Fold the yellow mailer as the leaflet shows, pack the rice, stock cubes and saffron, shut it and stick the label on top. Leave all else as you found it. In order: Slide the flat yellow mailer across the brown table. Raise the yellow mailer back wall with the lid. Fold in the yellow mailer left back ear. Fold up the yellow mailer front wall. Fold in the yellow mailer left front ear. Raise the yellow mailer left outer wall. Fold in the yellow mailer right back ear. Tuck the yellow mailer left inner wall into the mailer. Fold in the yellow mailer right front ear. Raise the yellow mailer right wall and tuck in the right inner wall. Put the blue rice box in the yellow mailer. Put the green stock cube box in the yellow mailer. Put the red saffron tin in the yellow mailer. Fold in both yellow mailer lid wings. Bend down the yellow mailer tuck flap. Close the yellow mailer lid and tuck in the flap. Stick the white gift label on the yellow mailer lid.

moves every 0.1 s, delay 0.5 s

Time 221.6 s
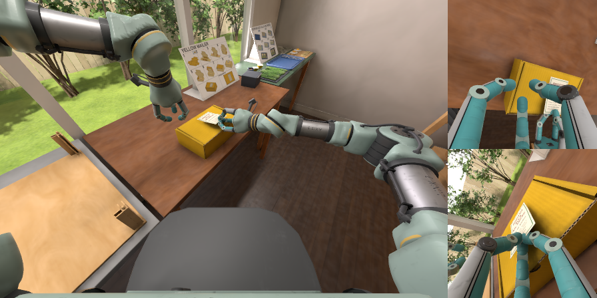C546 R497588377425534557527594479000t500493645i505503645m495503645e602559307 L458569360493594534482465592025t500521647i518490647m482489647e406499296 E500546

L530537540502499501500
L520534527
L511527513
L502520504
Rt500520487i475485479m525485479 L499517499
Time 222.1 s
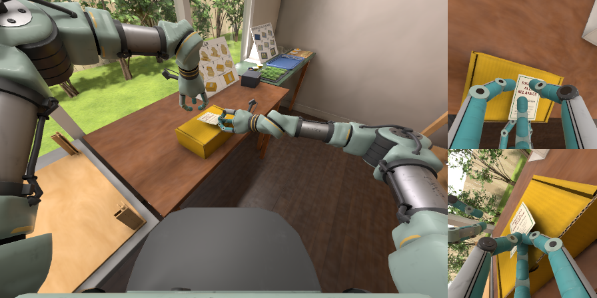C546 R497588377425534557527594479000t500493645i505503645m495503645e602560307 L472574383493593535481464591025t500521647i518490647m482489647e427507309 E500546

R499498498t500507496i490495494m509495494 L499511498501500499500
R499497499t500499500i501500500m499500500
Rt500498500i502501500m498501500 L499502499
Rt500497500i502501500m497502500
Rt500497499i503501499m497502499
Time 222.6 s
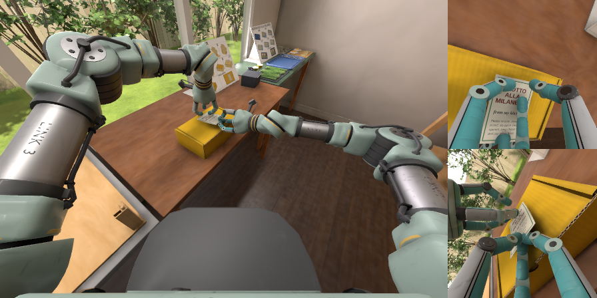C546 R497588376425534557527594479000t500493645i505503646m495503645e602560307 L479587392491593536480463591025t500521647i518490647m482489647e440520316 E500546

Rm497502500 Li500499501
Rt500499500m497502500 Li501498501
Rt500501500i502501500
R503498496 Lm500499501
R509498491i501500500m497501501
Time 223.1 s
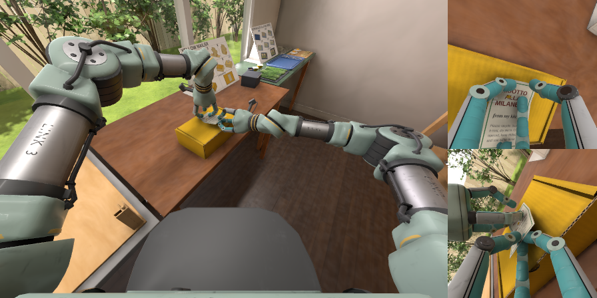C546 R497588377425534557527594479004t500489646i508505646m493504645e601559308 L479588392492593537480462591025t500521647i517491646m482490646e439520317 E500546

R514497487 Li501497501
R518496484e519496488 Li502498501
R524490485t500490501i508504501m491504500e521488487 L499502499
R530482488t500484501i513508501m487507500e524476485 L498505499
R537472490e528466481 L498507499i503498502
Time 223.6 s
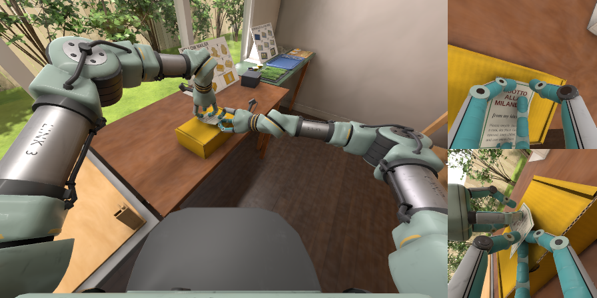C546 R498588377425534557527594479007t500488645i510506646m491506645e602559307 L479588392492593537480463591024t500521647i517491646m482490646e439520317 E500546

R541467491e529457478 Le502508503
R542465492e527451476 Li503497502e504504502
R542465492e524445474
R534470494t500499500i501500500e515450479 L499501499i504496503m498497501
R521480496e508464486 L501492497i504495503
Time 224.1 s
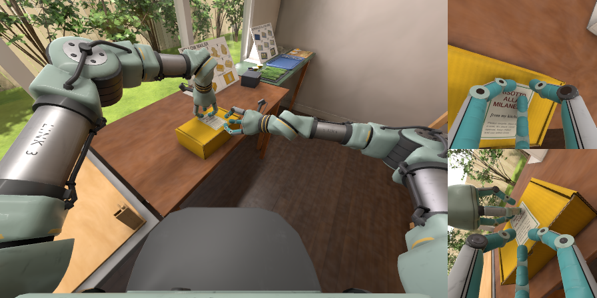C546 R508583371425534557527594479032t500475646i521512646m479512646e612554301 L479588392492593537480462590023t500521647i517491646m483491646e439520317 E500546

Re501481495 L509489491m498496501
L522491481
L526498478i501499500m501500500
R499498497 L520509482i498502499m501501500
L509513491
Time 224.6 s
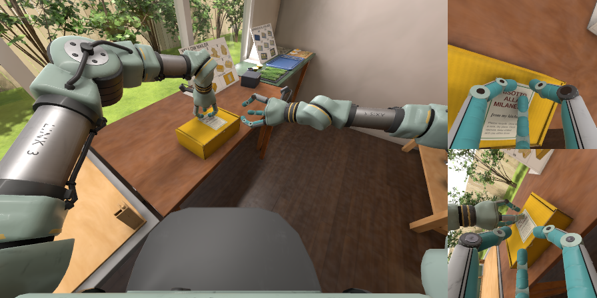C546 R523571369425534557527594479039t500472646i524514647m476514646e620539293 L479588392492593537480462591023t500521647i517491646m483491646e439520317 E500546

L501511497i498502499m500501500
hold
hold
L500500499
L502491498i500497501
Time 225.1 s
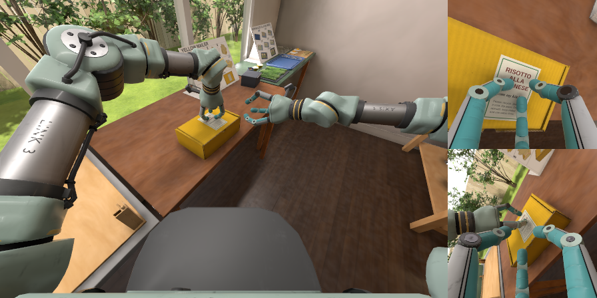C546 R524570368425534557527594479039t500472646i524514647m476514646e621534291 L487588386492593537480462590026t500521647i518490647m482489647e442517316 E500546

L509488492i500496501
L520490483
L523499480i500499500
L517510484i500501500
L507514492
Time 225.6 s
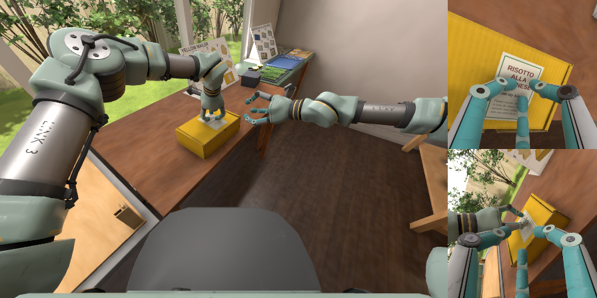C546 R524570369425534557527594479039t500472646i524514647m476514646e621534291 L487588386492593536480463591024t500521647i518492646m483491646e442517316 E500546

hold
L499506499
hold
L498494500t500507500i508493501m492494501
L498475499i510492501m491493501
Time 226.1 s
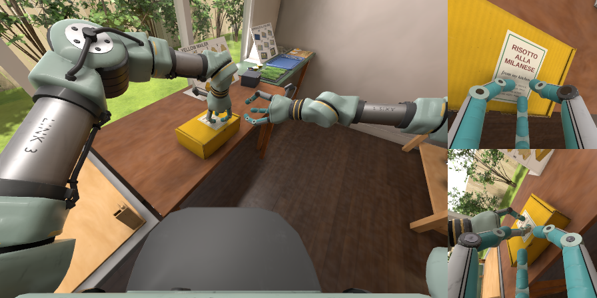C546 R524570368425534557527594479039t500472646i524514647m476514646e621534291 L494588381492593537480462590024t500521647i517490646m483490647e445516316 E500546

L497457493i511491501m490492500
L496445482i505496501m496497500
L494447468i499500500m500500499
L493454457i498502500m502501500
L492460452m502501500
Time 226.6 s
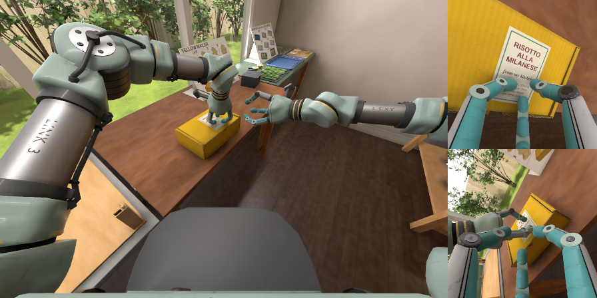C546 R524570369425534557527594479039t500472646i524514647m476514646e621534291 L494588381492593536480463591034t500526647i522488646m478488647e446515315 E500546

L491463449i499501500
L492470456
L494480471
L497491486
hold
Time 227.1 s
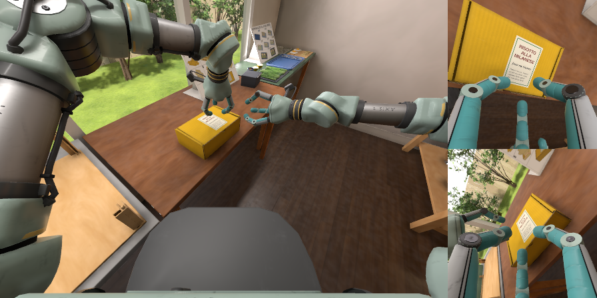C546 R524570368425534557527594479039t500472646i524514647m476514646e621534291 L492568369492593537480462590041t500528647i525485647m475485646e439500308 E500546

hold
hold
hold
hold
hold
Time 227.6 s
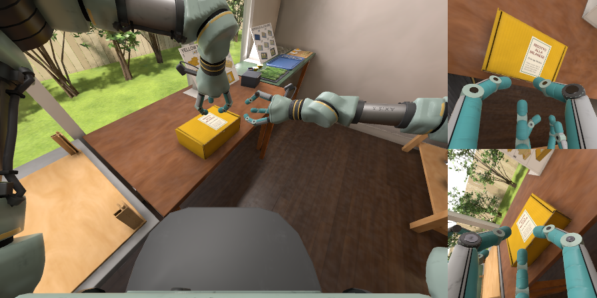C546 R524570369425534557527594479039t500472646i524514647m476514646e621534291 L491561358492593537480462590040t500528647i525486647m476486646e434493302 E500546

R498499498 L498498499
hold
hold
hold
hold
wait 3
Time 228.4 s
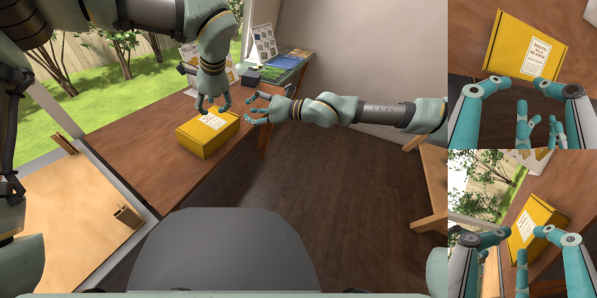C546 R524570368425534557527594479039t500472646i524514647m476514646e621534291 L490561358492593537480463591040t500528647i525486647m476486646e434493302 E500546

hold
hold
hold
hold
hold
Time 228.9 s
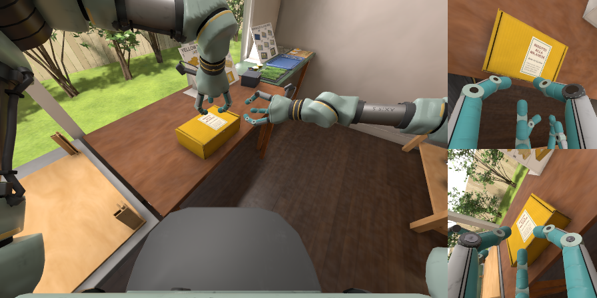C546 R524570368425534557527594479039t500472646i524514647m476514646e621534291 L490560358492593537480463591040t500528647i525486647m476486646e434493302 E500546

hold
hold
